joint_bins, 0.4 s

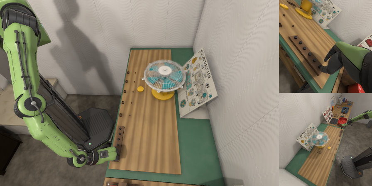R joints -40 55 40 37 65, 134 -657 65, 12 -3 -99, 96 -25 12, 11, tips 15 28 125, 15 65 125, 6 43 74, -10 41 66. Torso joints 929. Base. Camera 190 -933 887, 28 54 -79, 84 -53 -7

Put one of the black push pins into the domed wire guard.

139 118 127 107 132 29 128 128 128 128 128 128 128 128 128 128 128 128 128 128 128 128
